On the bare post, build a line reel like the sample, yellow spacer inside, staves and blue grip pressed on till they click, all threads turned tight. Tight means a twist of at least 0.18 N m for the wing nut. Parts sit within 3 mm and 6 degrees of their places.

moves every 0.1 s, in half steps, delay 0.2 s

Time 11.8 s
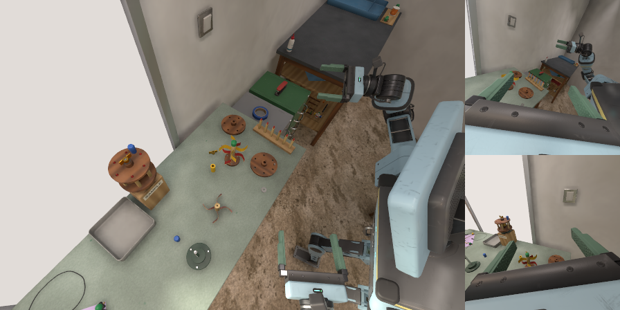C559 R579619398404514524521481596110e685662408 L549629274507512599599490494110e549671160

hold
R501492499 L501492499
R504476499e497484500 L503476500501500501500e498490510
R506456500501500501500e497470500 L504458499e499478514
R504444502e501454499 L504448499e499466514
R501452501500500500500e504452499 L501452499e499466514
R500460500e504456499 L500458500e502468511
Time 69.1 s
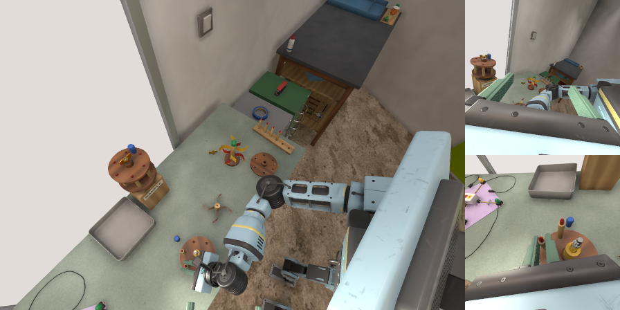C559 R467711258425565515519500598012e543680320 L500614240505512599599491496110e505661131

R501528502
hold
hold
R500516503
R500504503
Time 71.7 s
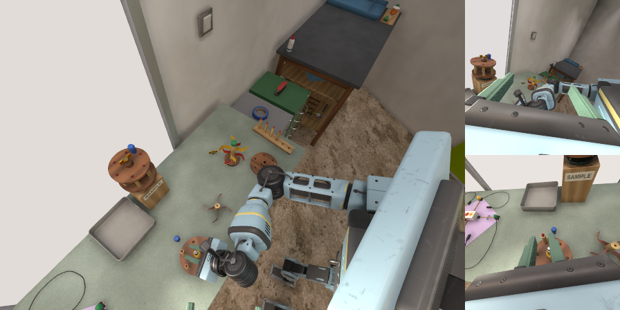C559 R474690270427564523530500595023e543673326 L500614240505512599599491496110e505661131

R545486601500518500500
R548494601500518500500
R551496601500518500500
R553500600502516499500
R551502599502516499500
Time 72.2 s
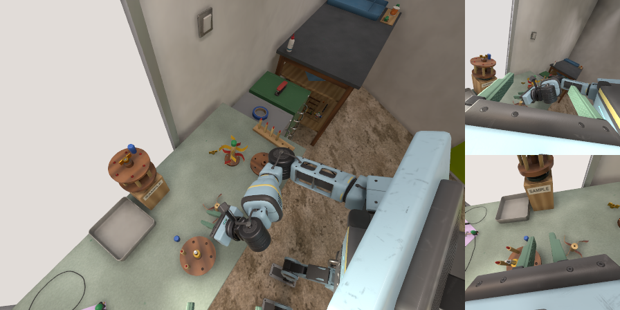C559 R487686300432564536547500588027e556672349 L500614240505512599599491496110e505661131

R553506597499516498500
R554506599500516500500
R557510596500516500500
R559510595500516500500
R559512595500514500500
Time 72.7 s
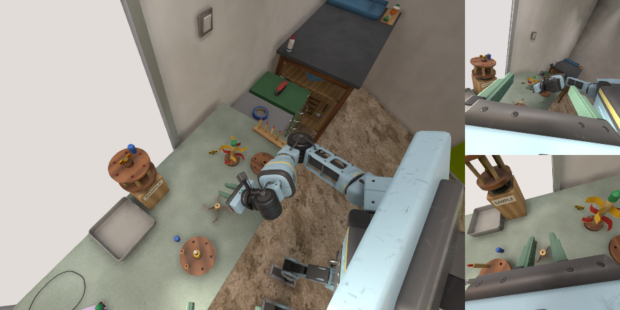C559 R501687327438564545559500581027e577670365 L500614240505512599599491496110e505661131

R560512594500514500500
R562516592502516499500
R562516589502516499500
R565516590500514500500
R565516590500514500500
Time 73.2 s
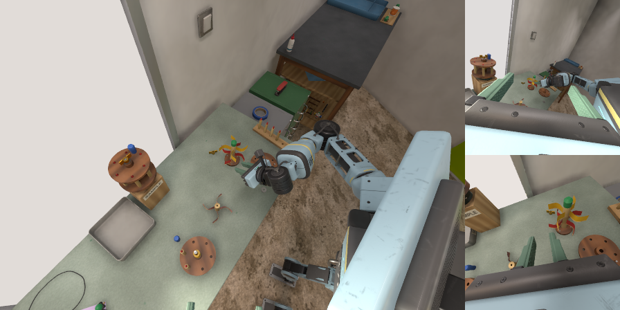C559 R518691353445564554570500571027e604663376 L501614240505512599599491496110e505661131

R566518588500516500500
R568520587500516500500
R569520586500516500500
R571520584500516500500
R571520584500516500500
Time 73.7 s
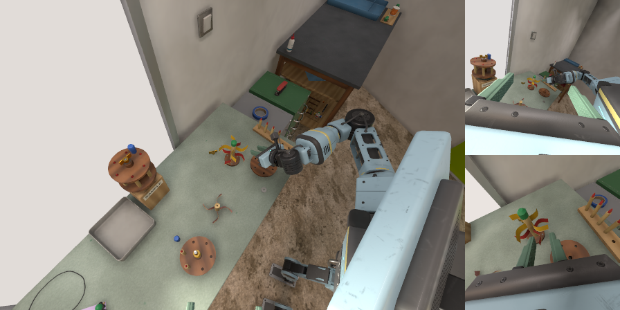C559 R536696377453564561579500561027e630649378 L500614240505512599599491496110e505661131

R572522583500516500500
R574522582500516500500
R574524579500516500500
R575526578500516500500e537468481
R574528576500516500500e531474484
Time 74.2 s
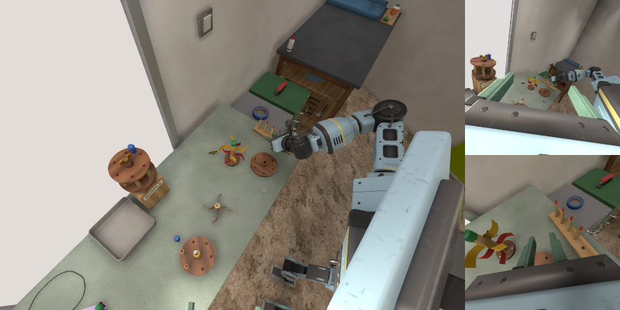C559 R555703399463564567588500548027e645633373 L501614240505512599599491496110e505661131

R562524562500510500500
R548522546502506499500
R525512526
R508504509
hold
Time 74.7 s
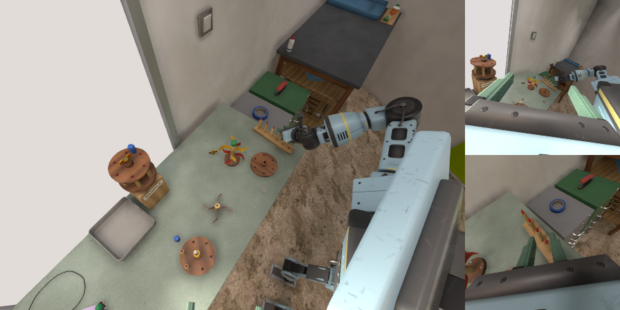C559 R569709414469564570591500541027e649628370 L501614240505512599599491496110e505661131

hold
hold
hold
R499502498
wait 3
R497516503
R494534508
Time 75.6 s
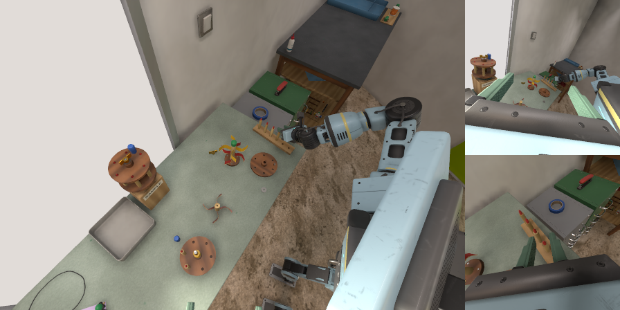C559 R569709414469564570591500540027e649628370 L500614240505512599599491496110e505661131

R494544511
R494542508
R498536504
R500528500
R500516500
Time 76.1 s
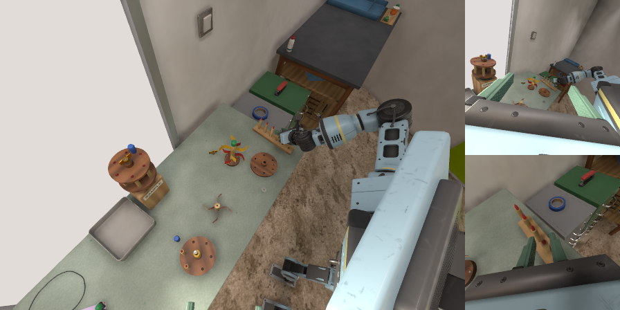C559 R568718416469564570591500541027e645634373 L500614241505512599599491496110e505661131

hold
hold
R500498500500500500472
hold
R500500500
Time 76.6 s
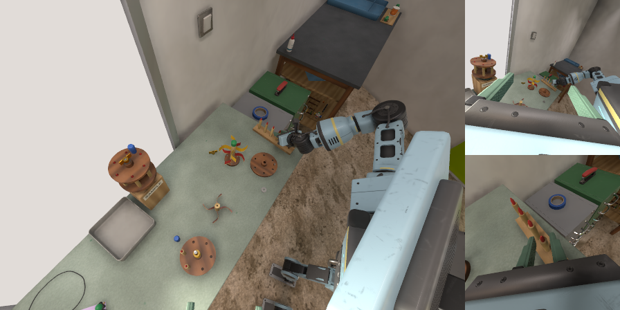C559 R568721416469564570591500540027e644636374 L500614240505512599599491496110e505661131

hold
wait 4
R501500502
hold
hold
hold
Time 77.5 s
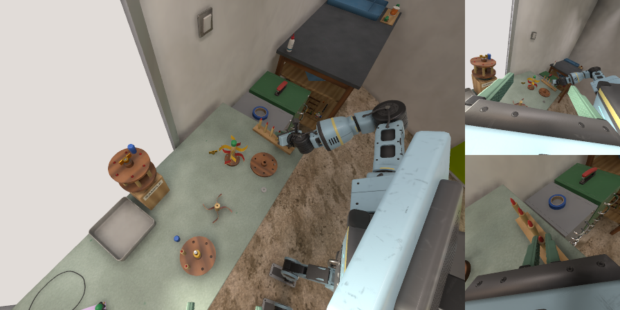C559 R568721416469564570591500540012e644635373 L500614240505512599599491496110e505661131

R496480495
R488462484500498500500
R469458458498494501500
R448466431500488500500
R435472419500482500500
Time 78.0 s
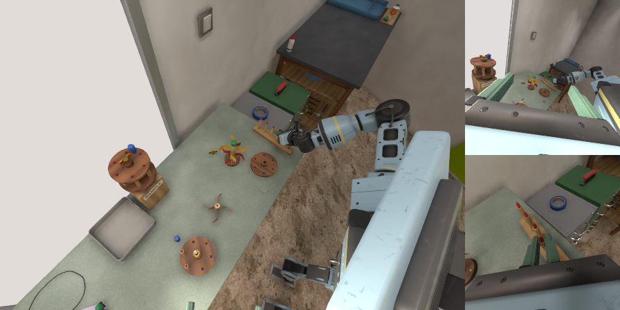C559 R566716413468564570591500541012e646634373 L501614241505512599599491496110e505661131

R430478413500476500500
R431480412500472500500
R430484410500472500500
R430486410500472500500
R428488409500470500500
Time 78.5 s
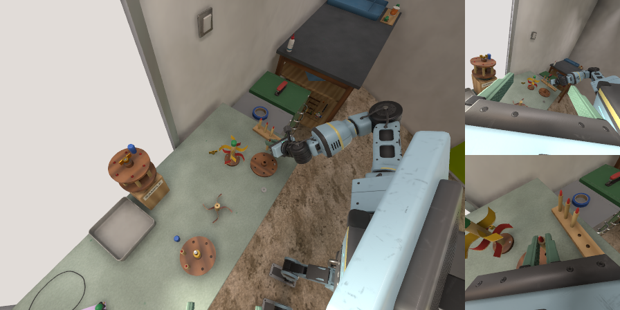C559 R547708388453564561579500561012e640640375 L501614240505512599599491496110e505661131

R428490409500470500500
R428492409500470500500
R430492407498470501500e441548506
R431494409499470498500
R430494407499470498500
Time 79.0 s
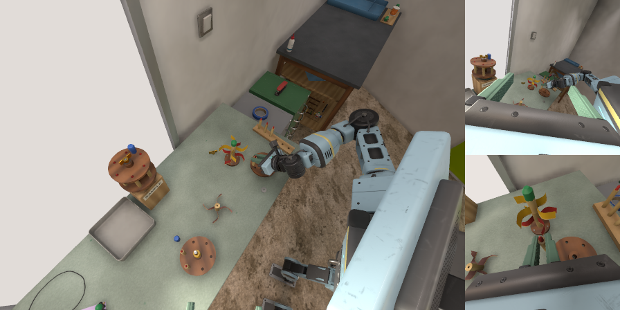C559 R528705363438564546560500580012e627653378 L501614240505512599599491496110e505661131

R430496407500470500500
R430496407500470500500
R431498406500470500500
R433500407500470500500
R433500407498470501500e422528478
